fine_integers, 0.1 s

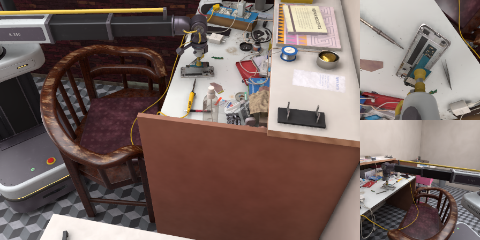R 573 754 37, -1 0 -100, -98 -20 0, 0. Camera 1586 43 950, -61 36 -71, 54 84 -4
57256,75438,3651,24279,-19916,-87,0

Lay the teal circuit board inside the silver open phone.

57255,75444,3040,24281,-19912,-89,0
